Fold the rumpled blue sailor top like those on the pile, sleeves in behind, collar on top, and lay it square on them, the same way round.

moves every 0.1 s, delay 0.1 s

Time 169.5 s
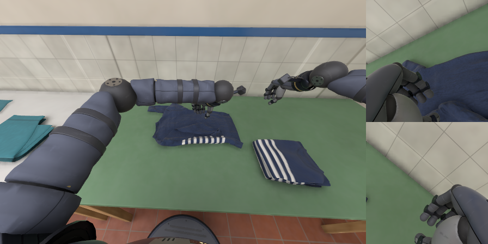C546 R600586369500599514497486599020t515529624i521564625m504564625r487565622l472567609e629536263 L522602364500600504526503404024t515473624i521434625m504434625r487433622l473431609e447549322 E507546

L471489513501517500500
L471490513502518500500
L471490513502518500500e457494493
L471490513501517500500
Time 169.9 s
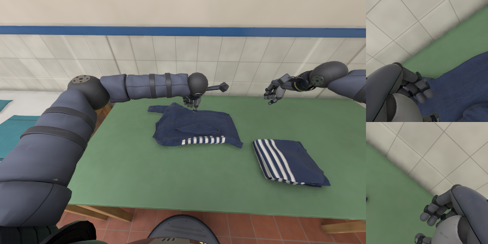C546 R601586369500599514497486599020t515529624i521564625m504564625r487565622l472567609e629536263 L509597370501600506500506400024t515473624i521434625m504434625r487433622l473431609e428547320 E507546

L470489513501517500500
L470490513501517500500
L470492514501517500500
L469496515501518500500
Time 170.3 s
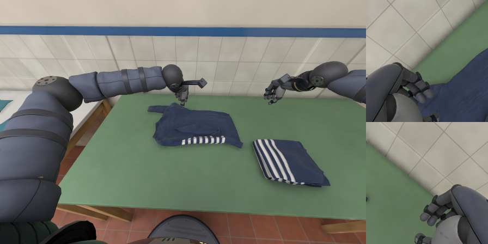C546 R601586369500599514497486599020t515529624i521564625m504564625r487565622l472567609e629536263 L497593375503600507474507404024t515473624i521434625m504434625r487433622l473431609e412547315 E507546

L467500516501518501500
L466504517500518501500e478503489
L465507519499518501500
L465508519499517501500
